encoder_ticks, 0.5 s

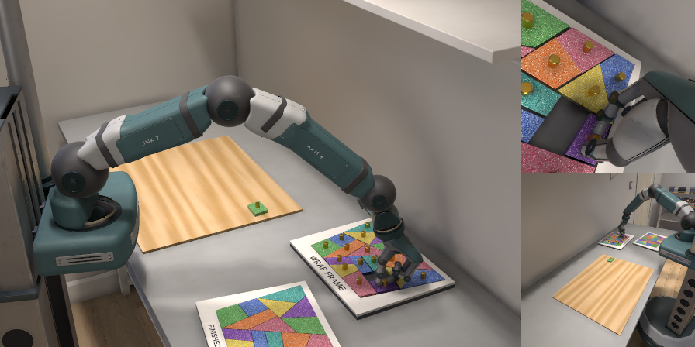R joints 8 60 73 30 -6, 694 -81 28, -32 -2 -95, 94 -5 -32, 5, tips 21 22 126, 23 43 118, 5 40 64. Torso joints 628. Base. Camera 302 -1335 985, 8 88 -46, 99 -11 -4
2142,2725,2873,2387,1978,5,21,22,126,23,43,118,5,40,64,628,0,0,2048

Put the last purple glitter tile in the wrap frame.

2148,2724,2877,2384,1972,1,22,25,125,22,41,117,5,40,64,628,0,0,2048
